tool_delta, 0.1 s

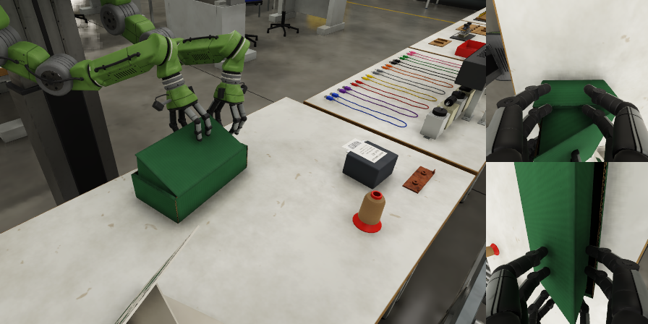R -130 540 855, 34 91 -24, -73 42 54, 57, tips 18 -36 146, 18 36 147, -18 36 147, -18 -36 146. L -43 567 941, -11 96 -24, 80 -6 -59, 50, tips 18 33 146, 18 -33 147, -18 -32 146, -18 33 146. Base. Camera 663, 2 60 80, 100 -3 0

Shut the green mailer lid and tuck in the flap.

R501505504486500500499t500499500i500499500m501499499r500500501 L503497517499502499499t500500500i500500500m500489504r500500500 B500500500
